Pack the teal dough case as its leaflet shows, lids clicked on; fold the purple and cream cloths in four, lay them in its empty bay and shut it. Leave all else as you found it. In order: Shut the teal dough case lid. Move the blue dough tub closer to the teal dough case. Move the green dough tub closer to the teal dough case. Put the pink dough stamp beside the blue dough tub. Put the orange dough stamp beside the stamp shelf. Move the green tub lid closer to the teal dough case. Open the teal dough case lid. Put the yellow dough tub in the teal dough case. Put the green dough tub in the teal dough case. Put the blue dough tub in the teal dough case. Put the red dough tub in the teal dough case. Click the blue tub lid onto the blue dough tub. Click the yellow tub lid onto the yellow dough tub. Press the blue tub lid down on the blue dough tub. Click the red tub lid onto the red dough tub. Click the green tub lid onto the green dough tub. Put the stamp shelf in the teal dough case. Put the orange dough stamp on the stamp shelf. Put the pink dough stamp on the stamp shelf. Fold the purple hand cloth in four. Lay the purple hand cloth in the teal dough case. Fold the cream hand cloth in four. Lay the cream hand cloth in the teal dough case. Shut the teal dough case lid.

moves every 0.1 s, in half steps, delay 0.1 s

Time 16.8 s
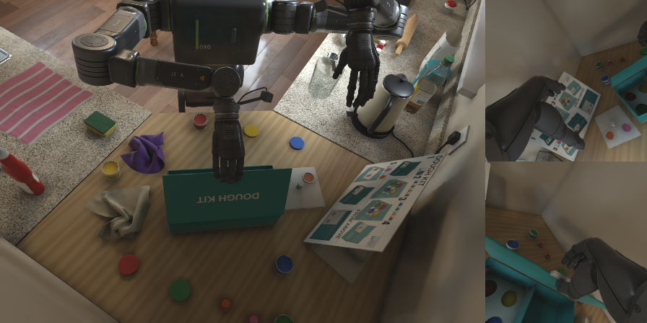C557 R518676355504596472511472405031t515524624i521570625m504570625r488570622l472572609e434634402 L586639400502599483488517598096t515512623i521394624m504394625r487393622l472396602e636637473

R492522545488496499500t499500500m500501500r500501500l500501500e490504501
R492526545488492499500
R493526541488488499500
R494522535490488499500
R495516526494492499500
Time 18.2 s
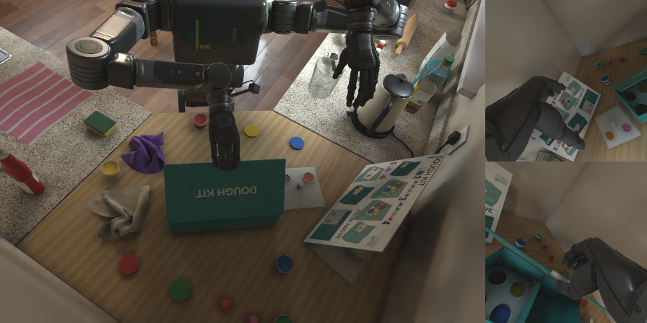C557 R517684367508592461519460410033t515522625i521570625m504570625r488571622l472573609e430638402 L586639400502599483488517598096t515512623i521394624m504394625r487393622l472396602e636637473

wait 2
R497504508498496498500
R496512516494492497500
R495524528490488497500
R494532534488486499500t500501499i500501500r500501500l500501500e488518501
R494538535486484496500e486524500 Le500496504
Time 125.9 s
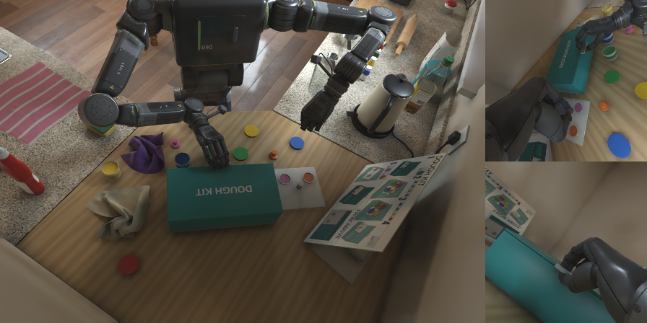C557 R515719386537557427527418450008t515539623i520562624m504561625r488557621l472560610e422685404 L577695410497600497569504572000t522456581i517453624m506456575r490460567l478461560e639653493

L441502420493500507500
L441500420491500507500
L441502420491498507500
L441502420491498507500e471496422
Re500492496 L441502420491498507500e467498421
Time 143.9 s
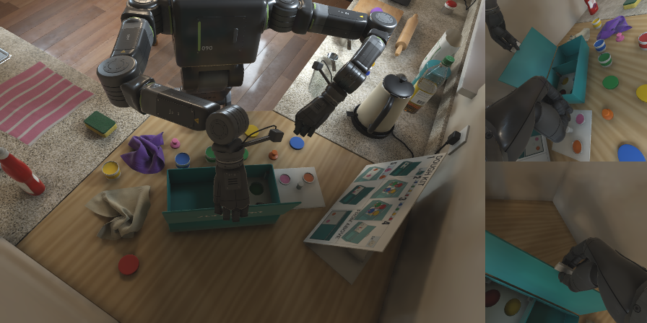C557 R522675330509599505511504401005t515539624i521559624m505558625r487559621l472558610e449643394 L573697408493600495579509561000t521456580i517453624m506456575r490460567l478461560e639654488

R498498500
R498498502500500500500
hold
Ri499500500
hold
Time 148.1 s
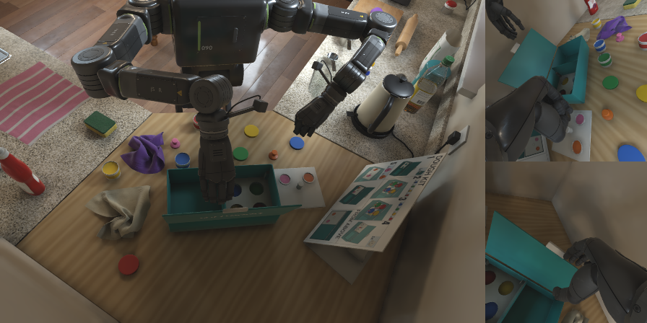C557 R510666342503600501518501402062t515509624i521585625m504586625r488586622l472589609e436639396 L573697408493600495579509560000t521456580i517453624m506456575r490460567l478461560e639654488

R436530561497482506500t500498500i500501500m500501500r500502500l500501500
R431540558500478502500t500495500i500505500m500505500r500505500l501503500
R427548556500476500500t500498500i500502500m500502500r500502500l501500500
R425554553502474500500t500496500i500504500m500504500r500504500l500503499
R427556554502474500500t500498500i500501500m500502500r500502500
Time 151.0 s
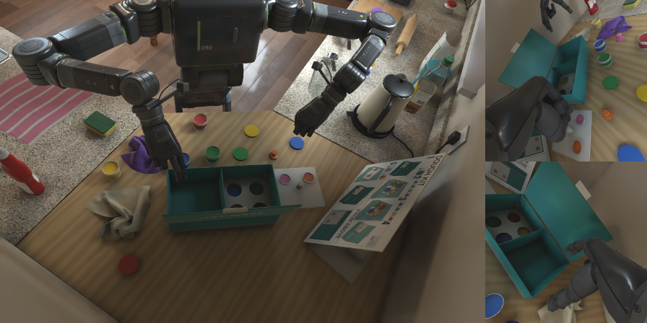C557 R477690368500600500554500416096t515488623i524606624m506606626r490540568l479539560e391654416 L573697408493600495579509561000t521456580i517453624m506456575r490460567l478461560e639654488

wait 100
R483506506498496502500t500503501i500496501m500499500
R466516514496490503500t500505501i500495501m500495500
R441530523491482507500
R424538529489478509500t500504500i500497500m500496499
R412542532489474511500t500503501m500499500
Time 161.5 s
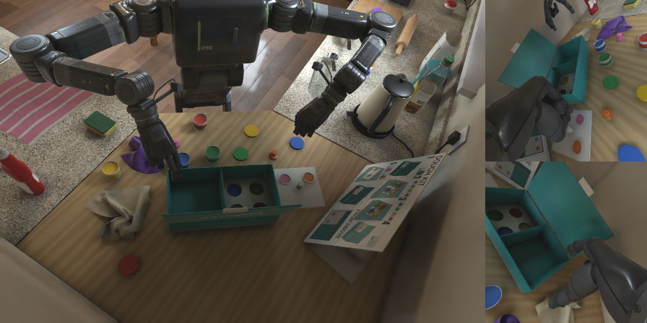C557 R472692370498600497558499419094t515493624i524601625m506602626r490540567l479539560e387655421 L573697407493600495579509561000t521456580i517453624m506456575r490460567l478461560e639654488

R412544532489474511500t500508502i500495501m500497501r500501498l500500498
R414544532489472511500t500501500i500499500m500499500r500501499l500500499
R414544530489474511500t500504500i500498500m500497500r500500499
R414544530489474511500t500497499m500499500r500500501l500500501
R414544530488474513500t500502499i500497500m500495500
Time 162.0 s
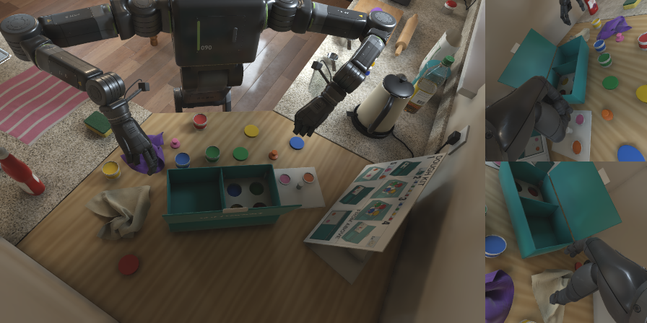C557 R451703376491599486574498433085t515498625i524597626m506599625r490540566l479539559e373656443 L573697408493600495579509561000t521456580i517453624m506456575r490460567l478461560e639654488

R416546532488472513500t500501500i500499500m500498500r499500500
R418550530488472513500t500500499i500499500r499500500
R428554526491478509500t500501500m500499500r500500499
R439556521493486505500t500506501i500497501m500497500l501500499e492492547
R454562515t500502500i500499500m500499500r501500500l501500500e497498528
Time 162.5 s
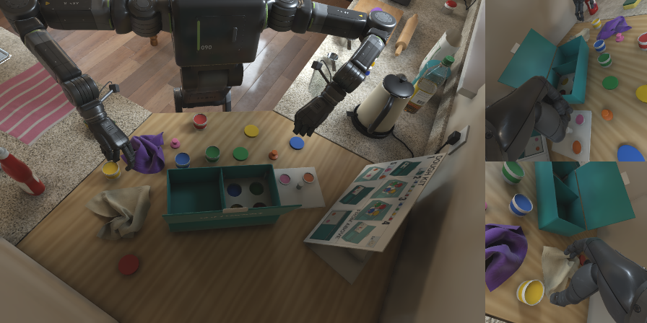C557 R432714383486596475587500450081t515499624i524595626m506596625r489540566l478539560e367653463 L573697408493600495579509561000t521456580i517453624m506456575r490460567l478461560e639654488

R465564510498498502500t500505500i500498500m500498500r500500499l500500499e498502514
R479562508t500499500i500501500m500498500r500500501l500500501
R485556506t500501500i500501500
R494548503t500505500i500498500m500497500r500500499l500500499
R498540500t500502500m500496500r500500499l501500500
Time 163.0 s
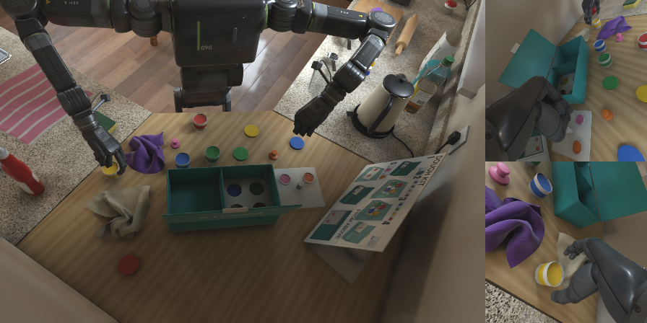C557 R424729386486595472588500453075t515503625i524594626m506592625r490540566l479539560e367652466 L573697408493600495579509561000t521456580i517453624m506456575r490460567l478461560e639654488

R502530500i500497500r499500500
R500520500i500497500r500500501l500500501
R500512500t500502500i500501500
Rt500507500i500499500m500497500r500500498l500500498
Rt500498500i500501500m500499500r500501500l501500500
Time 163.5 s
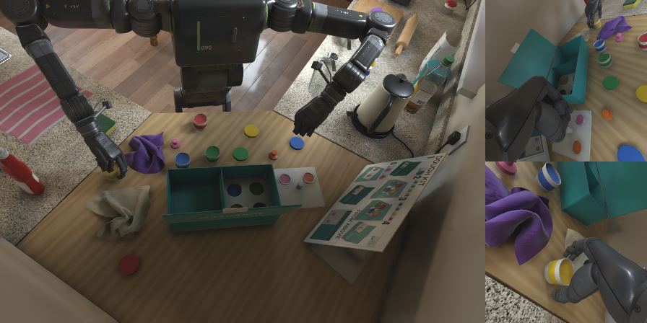C557 R423736386486595473588500453069t515505625i523590626m506588625r490540566l478539560e367653463 L573697408493600495579509561000t521456580i517453624m506456575r490460567l478461560e639654488

Rt500502500i500497500m500498500r500500499l501500500
Rt500497500i500498500m500502500r500500501l500500501
hold
R502498498
R504498497
hold
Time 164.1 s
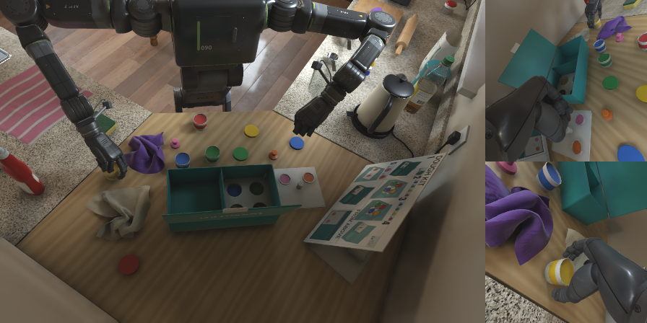C557 R423736386486595473588500453067t515506625i523588626m506589625r490540566l478539560e367653463 L573697408493600495579509561000t521456580i517453624m506456575r490460567l478461560e639654488

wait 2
Rm500498500
Rt500503500i500497500m500495500
hold
Ri500497500m500495500
Rt500502500i500497500m500495500
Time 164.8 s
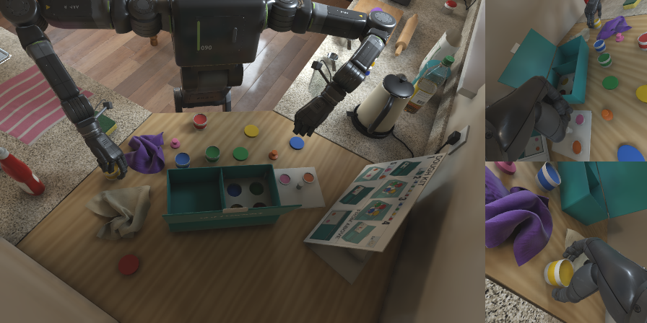C557 R424736385486595472588500453062t515508625i523586626m506585626r490540566l478539560e367654463 L573697408493600495579509561000t521456580i517453624m506456575r490460567l478461560e639654488

Rt500502500i500497500m500495500
Rt500502500i500496500m500495500
Rt500502500i500496500m500495500
Rt500503500i500496500m500495500
Ri500495500m500495500
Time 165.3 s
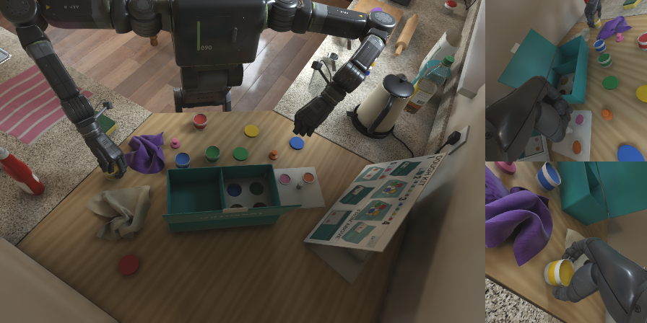C557 R424736385486595473588500453053t515511625i523581626m506577626r490540566l478539560e367654463 L573697408493600495579509561000t521456580i517453624m506456575r490460567l478461560e639654488

Rt500504500i500495500m500494500
Rt500499500i500494500m500499500
Ri500494499
Ri500493499
Rt500505499i500498499m500497499
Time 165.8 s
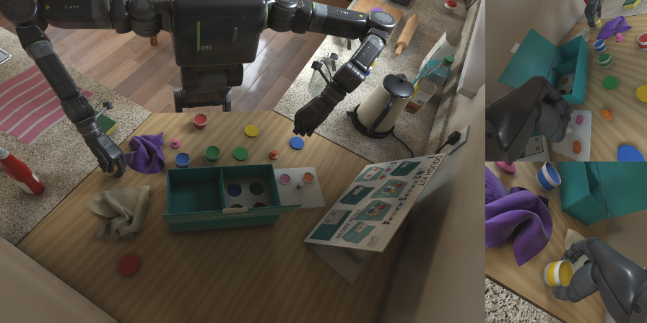C557 R424736385486595473588500453048t515511625i523574626m506574626r490540566l478539560e367654463 L573697408493600495579509561000t521456580i517453624m506456575r490460567l478461560e639654488

Rt501511499i500498500m500495499r500500498l501500498
Rt501516498i499496499m500493498r500500497
Rt501513499l501500497
Rt501513499i499493499m500493498r500500497
Rr500500497l501500497
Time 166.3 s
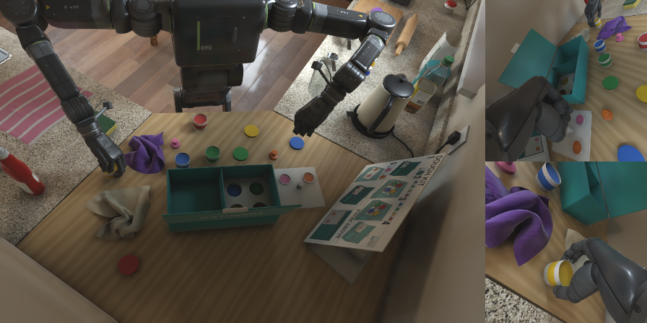C557 R424736385486595473588500453045t515513624i524573625m506572625r490540564l479539557e367654463 L573697408493600495579509561000t521456580i517453624m506456575r490460567l478461560e639654488

Rr500500497
hold
R500492500r500501497l500500498
R500482500
R502466498
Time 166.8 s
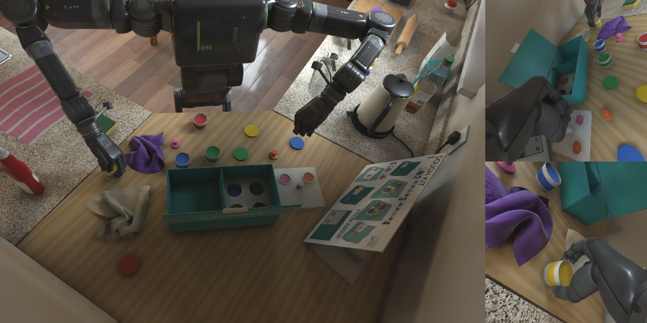C557 R424736385486595473588500453045t515512624i524573626m506572625r490540560l479539554e367654463 L573697408493600495579509561000t521456580i517453624m506456575r490460567l478461560e639654488

R504450498r500501498l500501499
R511434495
R521422490
R534414486t500513499r499501499l500501499
R543412481
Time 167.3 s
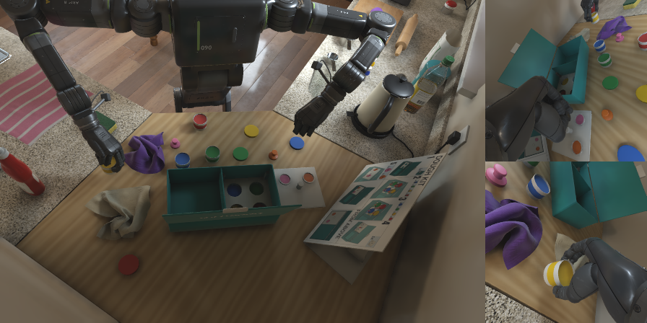C557 R425724384486595472588500453045t515512624i524573626m506572625r490541557l479540552e367652466 L573697408493600495579509561000t521456580i517453624m506456575r490460567l478461560e639654488

R551412478
R561418477
R571430476
R584448474
R592468473500502500500
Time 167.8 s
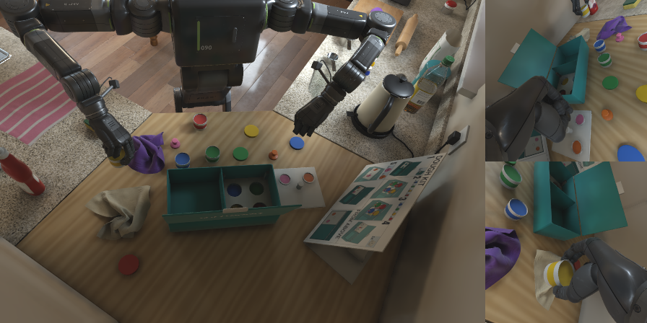C557 R438705380486595473588500453045t515512625i524573626m506572625r490542556l478541551e368654457 L573697408493600495579509561000t521456580i517453624m506456575r490460567l478461560e639654488

R598484474e537510398
R600492474500502500500e547506397
R602496472500502500500
R602500474
R600498474500502500500
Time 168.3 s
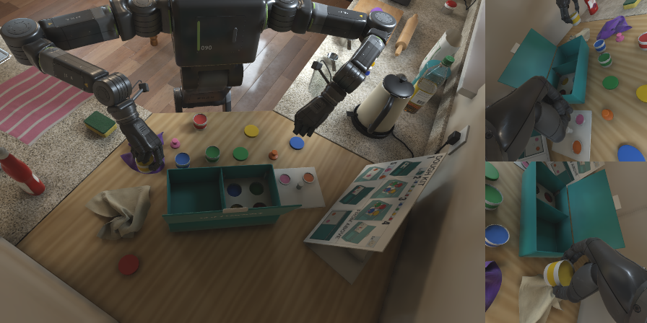C557 R460701373485595473588500452045t515512625i524573626m506572625r490542556l478541551e378657434 L573697408493600495579509561000t521456580i517453624m506456575r490460567l478461560e639654488

R600498476498504500500
R600496476
R600498476
R600498476500502500500e589500428
R600498476e593498435
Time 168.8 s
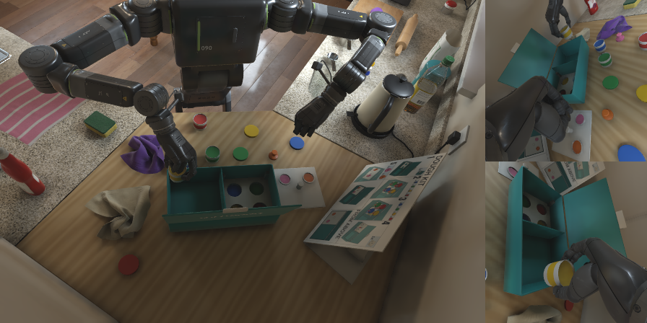C557 R484701367484595474586500450045t515512625i524573626m506572625r490542556l478541551e395659413 L573697408493600495579509561000t521456580i517453624m506456575r490460567l478461560e639654488

R597496478500502500500e594498443
R599498478e595498449
R599498478498502498500
R598498476498504498500
R598494476
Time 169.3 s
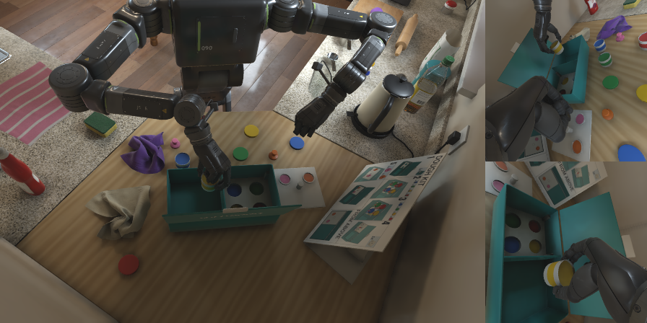C557 R508701361484595474586501448045t515512625i524573626m506572625r490542556l478541551e417659399 L573698407493600495579509561000t521456580i517453624m506456575r490460567l478461560e639655488

R591502477500502500500
R579518479
R556536483498502500500
R527550489
R509554495
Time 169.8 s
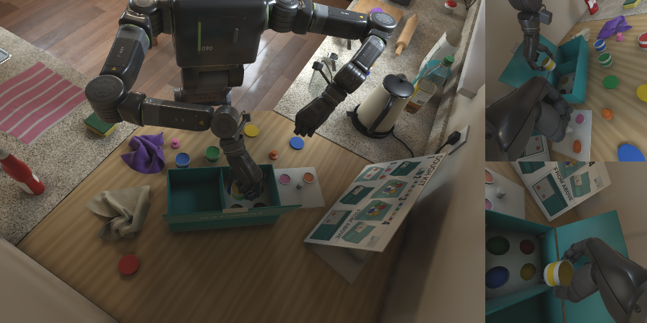C557 R528704355483595475584501447045t515512625i524573626m506572625r490542556l478541551e438661394 L574697408493600495579509561000t521456580i517453624m506456575r490460567l478461560e639655488

R496552498
R498544500e504518502
R498538500
R500536502
R498536502
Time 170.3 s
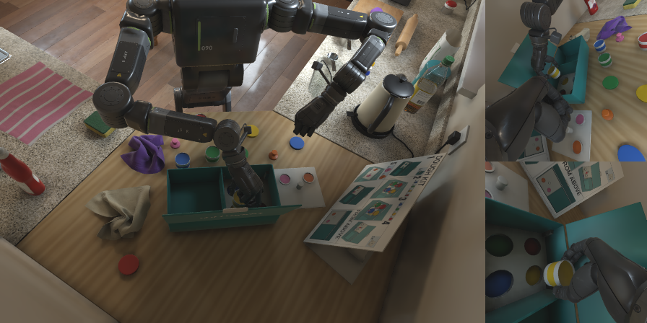C557 R530716354483595474584500446045t515512625i524573626m506572625r490542556l478541551e440666395 L573697408493600495579509560000t521456580i517453624m506456575r490460567l478461560e639654488

R498536502
R496536502
R496532502
R496526502
R498516502
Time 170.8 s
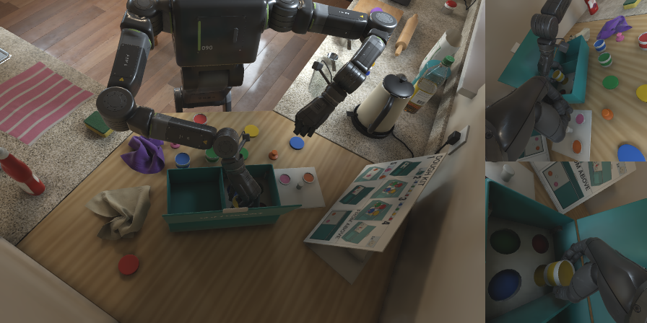C557 R530725354483595474584500446045t515512625i524573626m506572625r490542556l478541551e440672396 L573697408493600495579509561000t521456580i517453624m506456575r490460567l478461560e639654488

R498506502
hold
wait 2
R498498502
R496498503
R495498505
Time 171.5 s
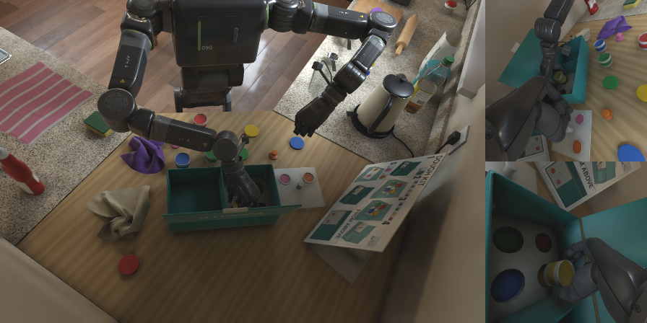C557 R530728354483595474584500446045t515512625i524573626m506572625r490542556l478541551e440673396 L573697408493600495579509561000t521456580i517453624m506456575r490460567l478461560e639654488

hold
hold
hold
R498502502
R498506502
R498508502
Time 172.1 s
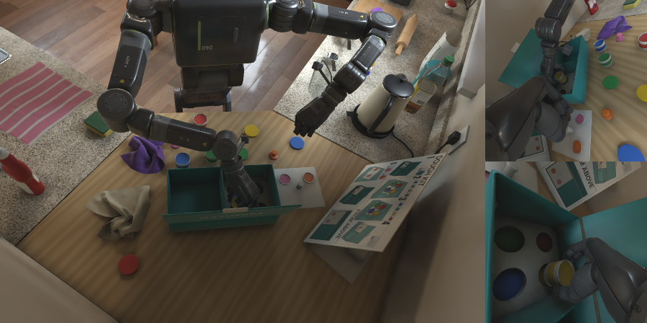C557 R529728354483595474584500446045t515512625i524573626m506572625r490542556l478541551e440673396 L573697408493600495579509561000t521456580i517453624m506456575r490460567l478461560e639654488

R498508502
R496508502
R496508502
R498508502
R498508502
